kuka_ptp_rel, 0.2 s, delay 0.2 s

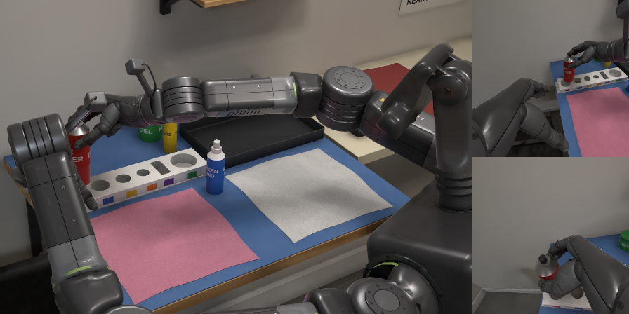R joints 115 -1 -94 55 54 -46 122, 765 143 154, 37 72 -58, 89 -46 -1, 42, tips 16 18 125, 24 74 126, 6 75 125, -10 43 56, -22 42 51. L joints 117 61 -75 85 103 -72 28, 602 295 191, -6 -45 -89, -99 12 0, 96, tips 15 12 123, 21 -106 124, 4 -106 125, -13 -107 122, -28 -104 102. Torso joints 125. Base. Camera -199 911 880, 52 -67 -53, -77 -64 5

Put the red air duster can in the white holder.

R: PTP_REL {A1 -0.07, A2 -0.21, A3 0.03, A4 -0.38, A5 0.06, A6 0.10, A7 -0.18}
R: GRIP(26.8)
